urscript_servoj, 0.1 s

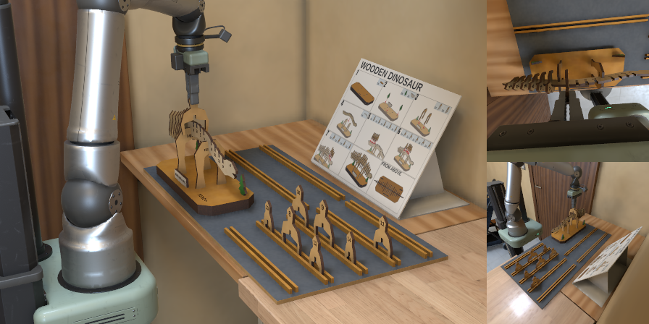R joints -43 10 0 97 0 73 43, 377 313 229, 0 0 -100, 0 -100 0, 5. Torso joints 513. Base. Camera -283 -1441 750, 38 86 -34, 91 -42 -3
servoj([-0.7433, 0.1762, 0.0053, 1.6906, 0.0016, 1.2713, 0.7477])
rq_move(243)
set_torso([0.513])
set_base([0.000, 0.000, 0.0000])

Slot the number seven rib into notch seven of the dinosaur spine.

servoj([-0.7430, 0.1768, 0.0052, 1.6951, 0.0017, 1.2665, 0.7492])
rq_move(255)
